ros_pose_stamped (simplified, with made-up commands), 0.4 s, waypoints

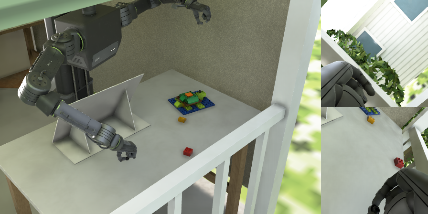R 454 -326 57, -1 0 -100, 43 90 0, 5, tips 15 26 90, 15 50 92, 5 37 54, -9 35 49, -18 35 44. L 469 337 415, 48 -12 -87, -84 23 -50, 11, tips 14 -22 90, 14 -56 91, 5 -37 62, -8 -34 55, -18 -33 50. Base. Camera 1164 -1278 1077, -42 72 -55, 86 50 0
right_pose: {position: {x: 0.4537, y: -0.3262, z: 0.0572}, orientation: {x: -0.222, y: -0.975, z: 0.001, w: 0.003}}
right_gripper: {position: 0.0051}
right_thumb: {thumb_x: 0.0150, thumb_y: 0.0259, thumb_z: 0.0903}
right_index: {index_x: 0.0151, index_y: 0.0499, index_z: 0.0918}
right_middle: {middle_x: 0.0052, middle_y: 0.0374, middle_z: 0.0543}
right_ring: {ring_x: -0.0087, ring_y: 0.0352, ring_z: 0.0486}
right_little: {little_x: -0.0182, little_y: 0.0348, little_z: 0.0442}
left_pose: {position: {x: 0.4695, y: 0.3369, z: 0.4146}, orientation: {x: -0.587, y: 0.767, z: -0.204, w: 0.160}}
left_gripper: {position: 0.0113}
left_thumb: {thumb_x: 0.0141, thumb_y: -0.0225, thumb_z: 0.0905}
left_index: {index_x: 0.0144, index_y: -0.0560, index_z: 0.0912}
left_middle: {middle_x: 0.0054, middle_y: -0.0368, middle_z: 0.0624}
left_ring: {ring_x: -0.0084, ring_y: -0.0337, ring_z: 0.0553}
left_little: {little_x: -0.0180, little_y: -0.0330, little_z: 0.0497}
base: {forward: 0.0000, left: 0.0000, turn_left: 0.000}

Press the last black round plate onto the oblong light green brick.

right_pose: {position: {x: 0.4538, y: -0.3236, z: 0.0582}, orientation: {x: -0.222, y: -0.975, z: 0.002, w: 0.003}}
right_gripper: {position: 0.0000}
right_thumb: {thumb_x: 0.0154, thumb_y: 0.0298, thumb_z: 0.0890}
right_index: {index_x: 0.0161, index_y: 0.0461, index_z: 0.0903}
right_ring: {ring_x: -0.0084, ring_y: 0.0349, ring_z: 0.0488}
right_little: {little_x: -0.0177, little_y: 0.0340, little_z: 0.0449}
left_pose: {position: {x: 0.4693, y: 0.3406, z: 0.4137}, orientation: {x: -0.588, y: 0.766, z: -0.205, w: 0.159}}
left_gripper: {position: 0.0112}
left_thumb: {thumb_x: 0.0142, thumb_y: -0.0226, thumb_z: 0.0905}
left_index: {index_x: 0.0148, index_y: -0.0559, index_z: 0.0912}
left_middle: {middle_x: 0.0054, middle_y: -0.0370, middle_z: 0.0619}
left_ring: {ring_x: -0.0085, ring_y: -0.0341, ring_z: 0.0549}
left_little: {little_x: -0.0177, little_y: -0.0330, little_z: 0.0494}
base: {forward: -0.0108, left: 0.0439, turn_left: 0.153}
